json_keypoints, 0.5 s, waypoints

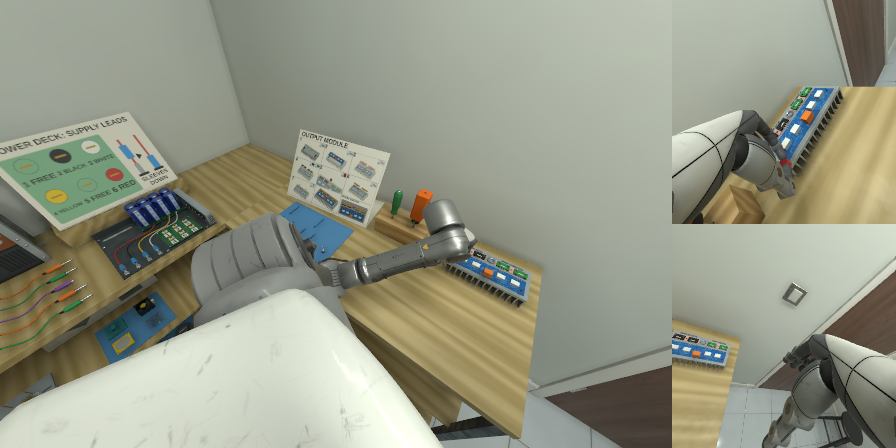R 560 -47 405, 0 0 -100, 100 0 0, 104, tips 9 -10 133, 25 112 135, 7 113 135, -11 113 131. L 603 281 93, 2 0 -100, -100 5 -2, 1, tips 18 -39 122, 19 -64 123, 7 -48 67, -11 -46 60. Base. Head 63 45. Camera 93 73 660, 32 63 -70, 89 -46 0
{"right": {"points": [560.6, -46.8, 525.3, 498.6, -47.1, 405.4, 622.3, -47.1, 405.2], "thumb": [8.8, -9.9, 133.1], "index": [24.9, 112.2, 134.9], "middle": [6.5, 112.7, 135.3], "ring": [-11.4, 113.1, 131.4]}, "left": {"points": [600.5, 281.0, 212.5, 592.1, 281.2, 92.3, 613.2, 280.1, 92.7], "thumb": [17.7, -38.8, 122.0], "index": [18.7, -63.9, 122.9], "middle": [7.1, -48.3, 67.5], "ring": [-11.0, -46.3, 60.2]}, "base": [0.0, 0.0, 0.000], "head": [1.097, 0.779]}

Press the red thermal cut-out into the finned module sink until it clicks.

{"right": {"points": [560.2, -46.5, 525.4, 498.3, -46.7, 405.5, 622.0, -46.7, 405.3]}, "left": {"points": [706.2, 245.3, 211.5, 699.3, 245.0, 91.3, 719.3, 244.0, 91.8], "thumb": [19.0, -54.9, 115.1], "index": [21.7, -47.9, 115.9], "middle": [7.1, -48.3, 67.9], "ring": [-11.0, -45.8, 60.5]}, "base": [0.0, -0.1, 0.000], "head": [1.085, 0.779]}
